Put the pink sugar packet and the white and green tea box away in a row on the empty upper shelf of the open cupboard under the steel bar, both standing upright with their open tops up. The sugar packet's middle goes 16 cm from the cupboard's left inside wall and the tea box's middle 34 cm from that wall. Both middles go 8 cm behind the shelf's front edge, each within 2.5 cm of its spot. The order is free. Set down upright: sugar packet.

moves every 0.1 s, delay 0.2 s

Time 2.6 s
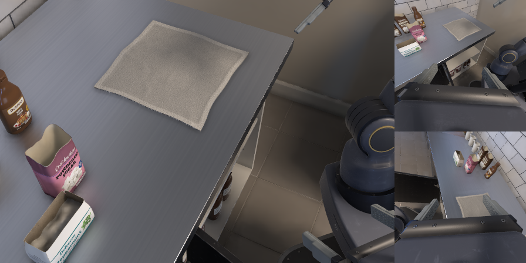C551 R542641442432560457429464561110e650630436 L554647325465556575592505539110e652619289

hold
R498504499499501500500 L501497498
R495510497498503500500 L502492496
R490521493496507500500 L503483492
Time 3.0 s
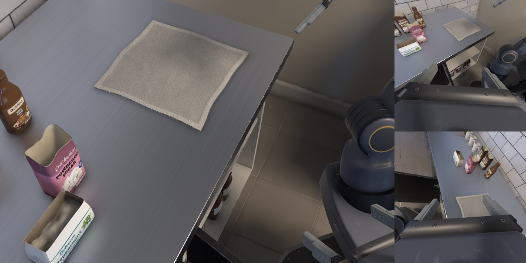C551 R542641442432559457430464561110e650630436 L554647325465556575592505539110e652619289

R484534488494511500500 L504473487
R479542485492514500500 L506466484
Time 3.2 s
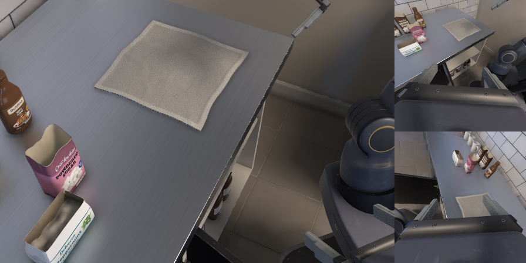C551 R540645440430558459433466565110e651630435 L555643323465556575592505539110e652619289

R477545484491515500500 L506463483
R474545483491516500500 L506464484
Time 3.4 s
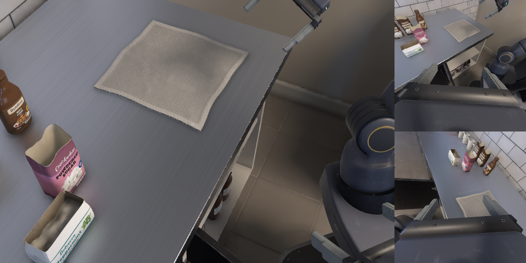C551 R536654437426556462439470574110e652630433 L556637320465556575592505539110e652619289

R471545481491516500500 L505470486
R469541480491516501500 L503479490
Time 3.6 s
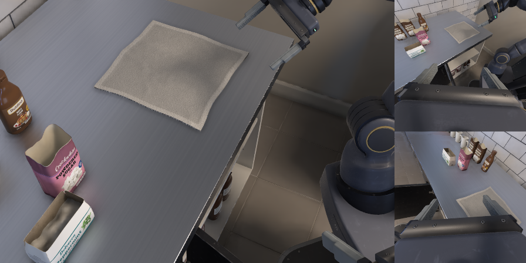C551 R530664434422554467448475582110e651628431 L557629316465556575592505539110e650618289

R467538479492517501500 L502487494
R465535478492517501500 L501493497
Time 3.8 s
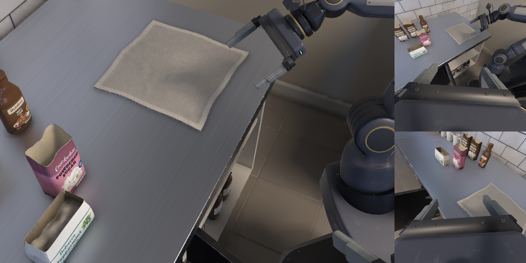C551 R524673430419552473458480589110e647626432 L558624314465556575592505539110e649618289

R462533476492517501500
R459527474493516501500
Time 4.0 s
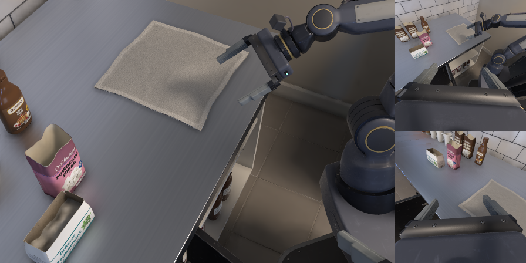C551 R516680425416550481470485594110e639623434 L558622313465556575592505539110e648618290

R457522472494516501500
R455516471495516501500
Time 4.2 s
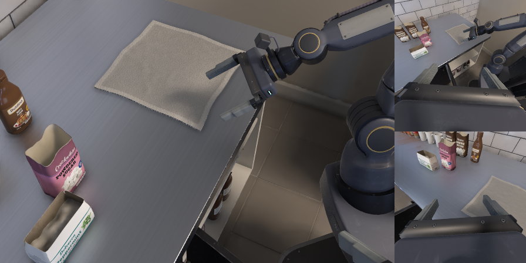C551 R508687420413549488481490598110e626619437 L558622313465556575592505539110e648618290

R454512471495515500500
R453507470496514500500 L501499501
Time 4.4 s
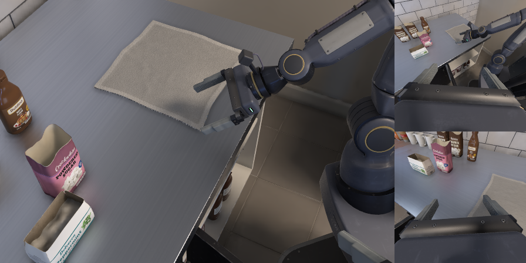C551 R498691414412548497493494600110e610617438 L558622313465556575592505539110e648618290

R453501469497514500500
R454496470497513499500e430519498
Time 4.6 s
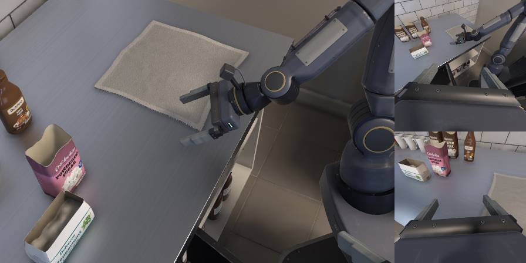C551 R488693408413549505504497600110e593618440 L558622313465556575592505539110e648618290

R455493471498513499500
R455490473498512498500
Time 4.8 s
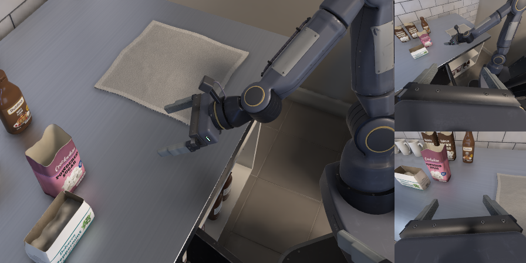C551 R479692402414550512513499599110e578622440 L558622313465556575592505539110e648618290

R456486472499511498500
R457483473499510498500
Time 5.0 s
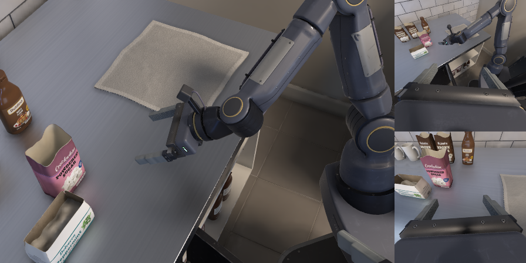C551 R469691396416551519522500597110e566627437 L558622313465556575592505539110e648618290

R457482472499510498500
R461483476499509499500
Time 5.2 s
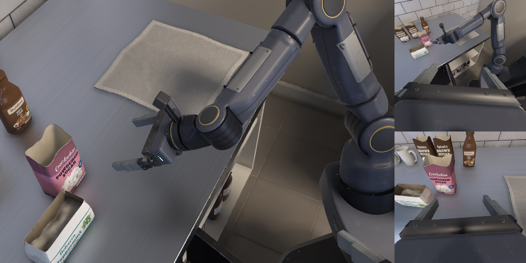C551 R459687390419553525530500595110e556631431 L558622313465556575592505539110e648618290

R466485479499508499500
R475488485499506500500
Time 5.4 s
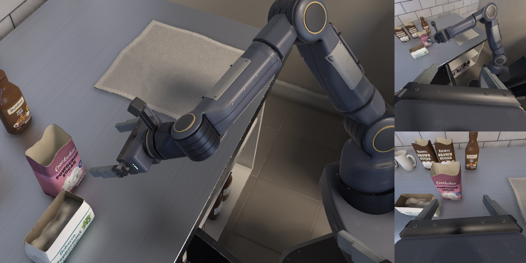C551 R451684384422555531536500593110e548636423 L558622313465556575592505539110e648618290

R484491490499504500500
R491494495
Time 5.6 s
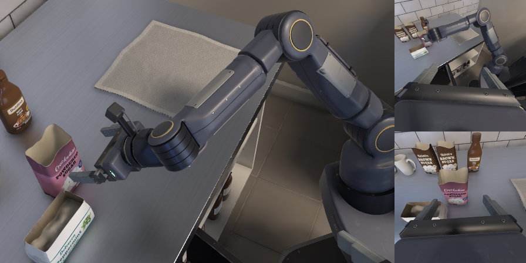C551 R445682381425556534541500591110e543640417 L558622313465556575592505539110e648618290

hold
hold
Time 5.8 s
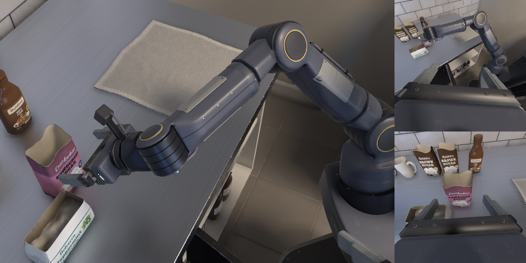C551 R443681379426557535543500590110e542642414 L558622313465556575592505539110e648618290

hold
hold
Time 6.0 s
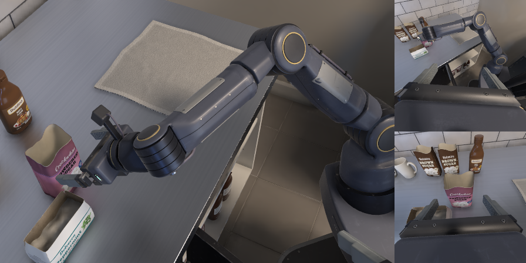C551 R443681379425556535543500591110e542642414 L558622313465556575592505539110e648618290

hold
R502498501
L502499501
R501498501
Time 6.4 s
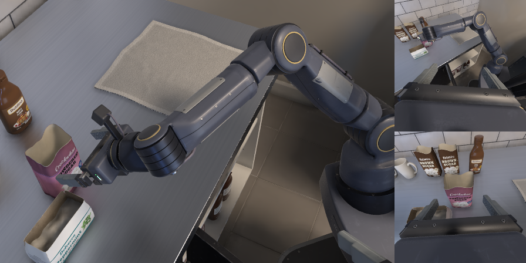C551 R443681379425556535542500591110e542642415 L558622313465556575592505539110e648618290

hold
hold
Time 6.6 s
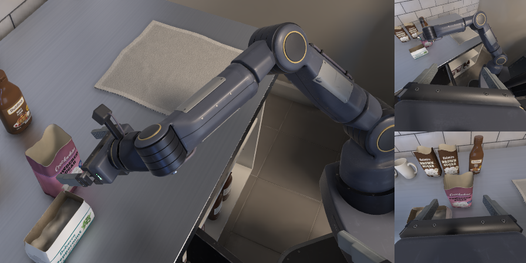C551 R443681379425556535542500591110e542642415 L558622313465556575592505539110e648618290

R497502503
R492506505
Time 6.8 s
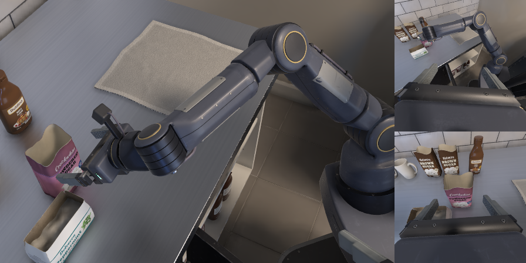C551 R443681379425556535542500591110e542642415 L558622313465556575592505539110e648618290

R485512508500501500500
R480516510
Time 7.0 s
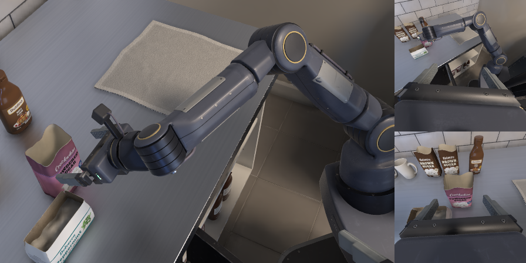C551 R442681380425556535542500591110e541643415 L558622313465556575592505539110e648618290

R477518512501501501500
R478518512
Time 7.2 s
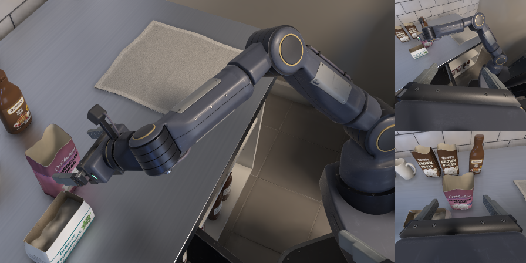C551 R438684382425556536543500590110e538646414 L558622313465556575592505539110e648618290

R479517511500501500500
R481514510500501500484
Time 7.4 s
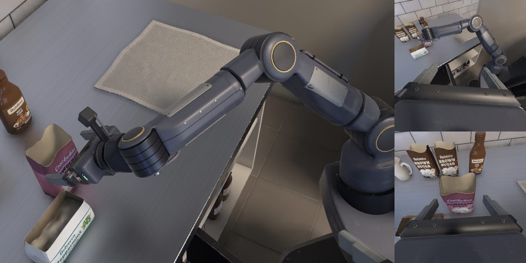C551 R433688384425556537544500590110e536649413 L558622313465556575592505539110e648618290

R486510508
R492506505
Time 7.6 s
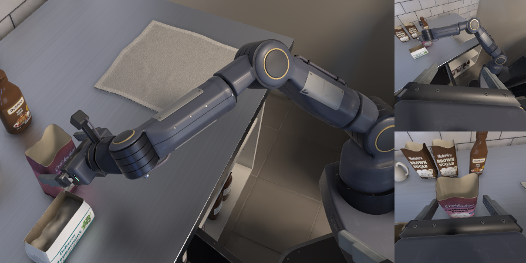C551 R428692386426556537545500590110e533653412 L558622313465556575592505539110e649618290

hold
hold
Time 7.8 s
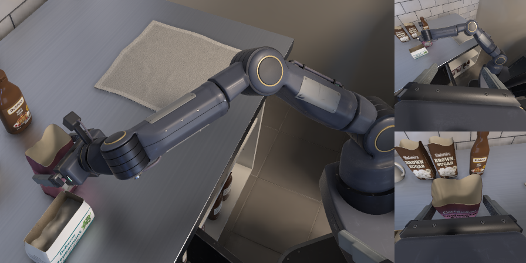C551 R425694388426556537545500589109e532655412 L558622313465556575592504539110e649618290

hold
hold
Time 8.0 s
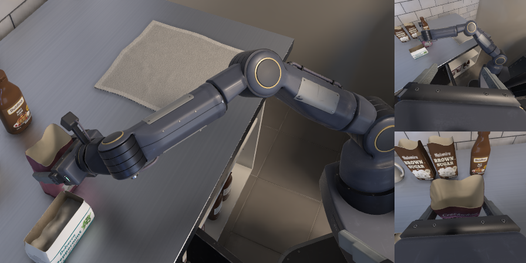C551 R425695388426556537545500590094e532655412 L558622313465556575592504539110e649618289

hold
R501499501500500500497
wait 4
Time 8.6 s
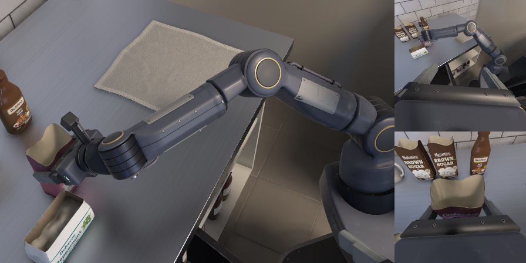C551 R425695388426556537544500590094e532655412 L558622313465556575592505539110e649618290

R501499501500500500497
hold
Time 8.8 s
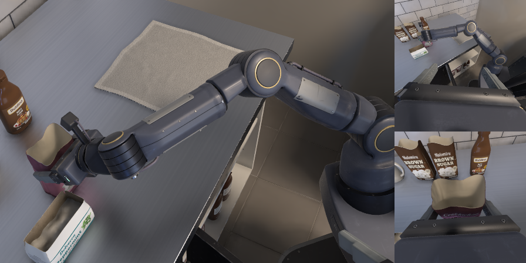C551 R425695388426556537544500590092e532655412 L558622313465556575592505539110e649618290

R501499501500500500497
hold
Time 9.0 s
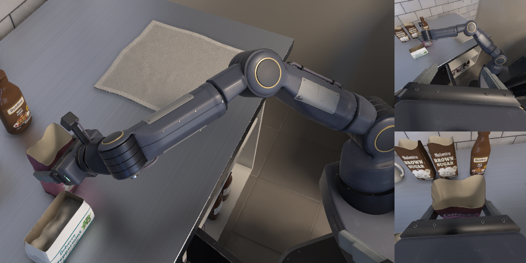C551 R425695388426556537544500590090e532655412 L558622313465556575592505539110e649618290

R501499501500500500497
R501499501500500500497
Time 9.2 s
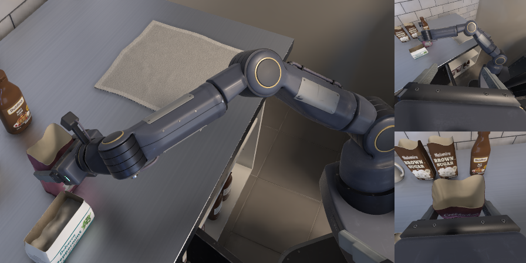C551 R425695388426556537544500590088e532655412 L558622313465556575592504539110e649618290

R501499501500501500497
R501495501500501500497
R501487500500500500497
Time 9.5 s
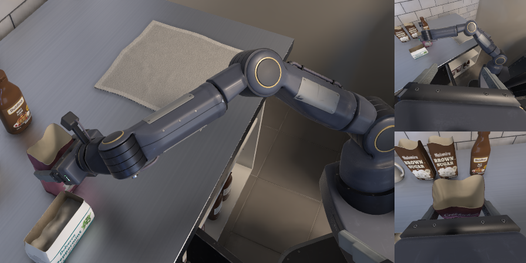C551 R425695388426556537545500589088e532655412 L558622313465556575592505539110e649618290

R506477505500500501497
R514469512
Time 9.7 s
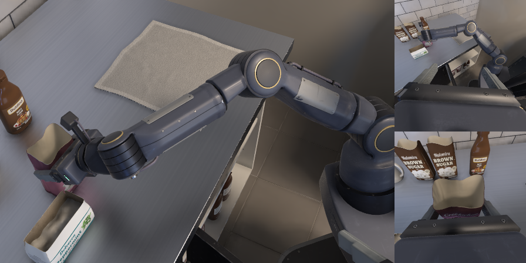C551 R425694388426556537545499589087e532655411 L558622313466556575592504539110e649618290

R529473513500500501497
R545485506500500500500
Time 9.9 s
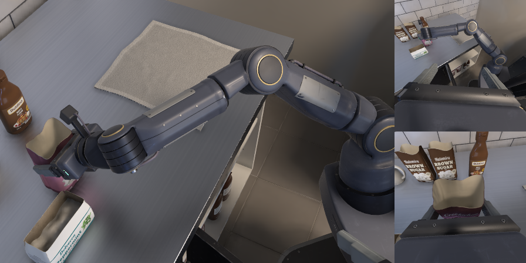C551 R427688390426556537545500589087e535651414 L558622313466556575592504539110e649618290

R556496497
R559500493500500500497
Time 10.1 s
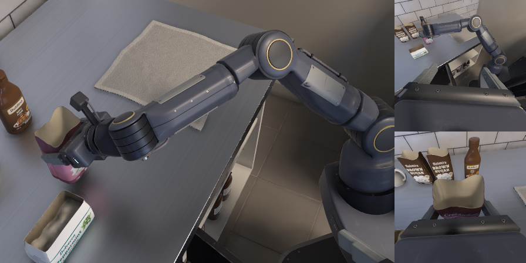C551 R436685392426556537545500589087e540644419 L558622313466556575592504539110e649618290

R558500491
R558500490e524481511
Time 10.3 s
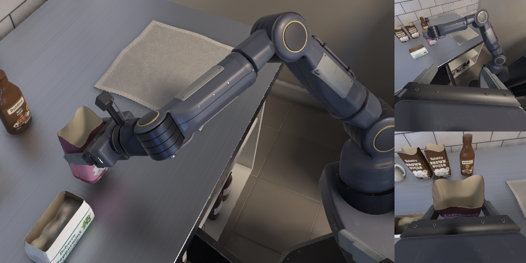C551 R448685391426556537545500589087e546638423 L558622313466556575592504539110e649618290

R558500490
R558500490
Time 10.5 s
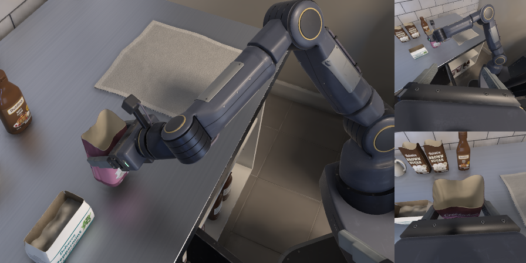C551 R460685389426556537545500589087e552633426 L558622313466556575592504539110e648618290

R557499489 L501499500
R558500488
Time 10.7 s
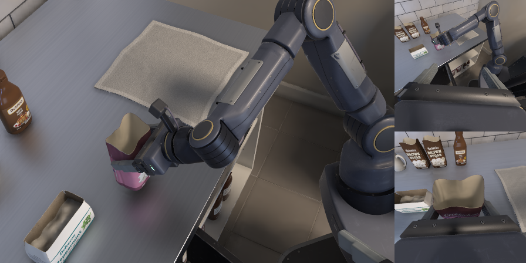C551 R471686387426556537545500589087e557630427 L558622313466556575592504539110e648618290

R558500488
R557500489
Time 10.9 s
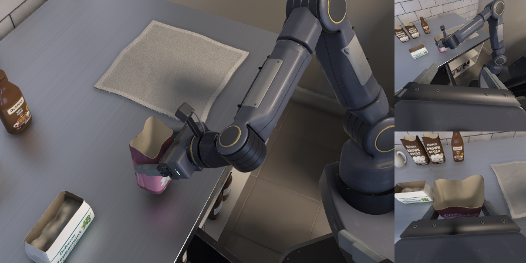C551 R484686385426556537545500589087e562626428 L558622313466556575592504539110e648618290

R558500489
R557500489
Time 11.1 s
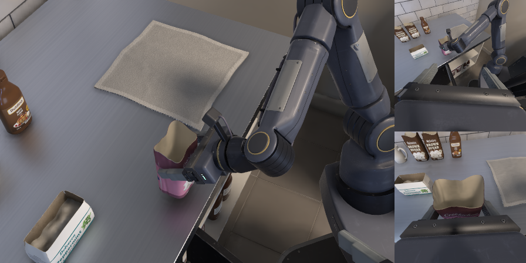C551 R496687382426556537545500589087e566624428 L558622313466556575592504539110e648618290

R554500489
R547500491
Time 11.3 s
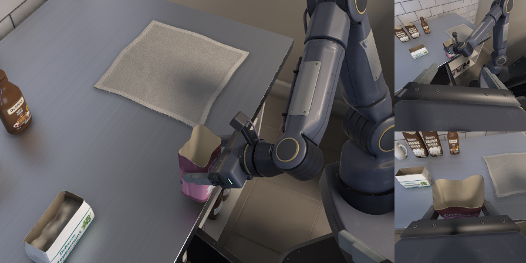C551 R507687380426556537545500589087e570622427 L558622313466556575592504539110e648618290

R535500494
R524500496
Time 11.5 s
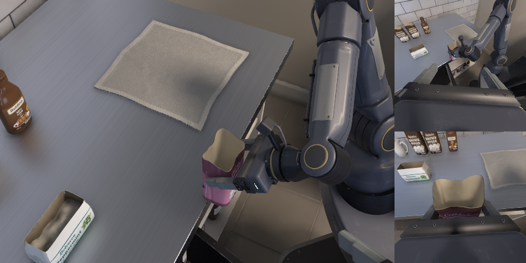C551 R517687378426556537545500589087e572621426 L558622313466556575592504539110e648618290

R514499497
hold
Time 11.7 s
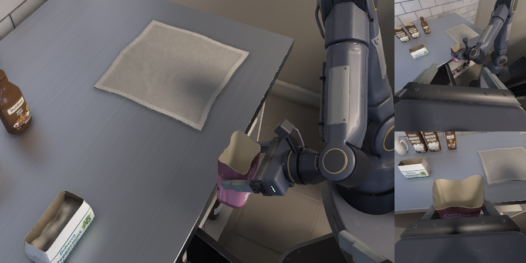C551 R523688377426556537545500589087e573621425 L558622313466556575592504539110e648618290

hold
hold
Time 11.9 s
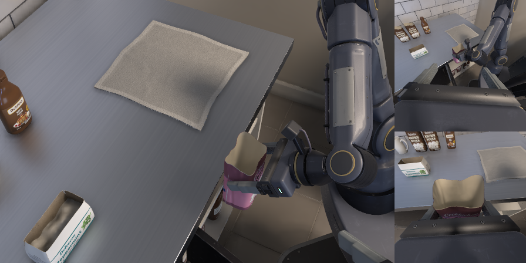C551 R524688377426556537545500589087e573621425 L558622313465556575592504539110e648618290

hold
R502500500e497503501 L501502501
R502504500e498506502 L501505501e500505500
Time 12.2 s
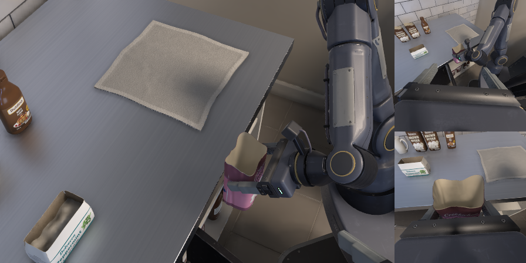C551 R524688377426556537545500589087e572621425 L558622313465556575592504539110e648618290

R501508501e500510501 L501509501e500510500
R501511501e501514501 L502513501e500514500
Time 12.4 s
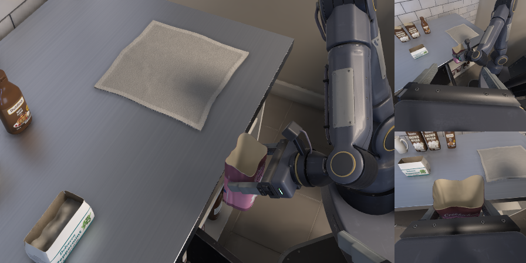C551 R524689377426556537545500589087e572622425 L558623313465556575592505539110e648619290

R501514501e501517501 L502516501e500517500
R501519500e500520500 L501520500e500520500
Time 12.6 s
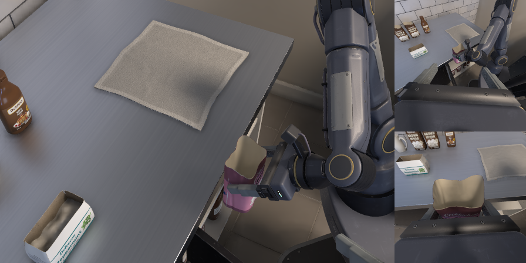C551 R524692377426556537545500589087e572625425 L558626313465556575592505539110e648622290

R501522500e499521499 L501523500e500521500
R502524500e498522499 L501526501e501522500
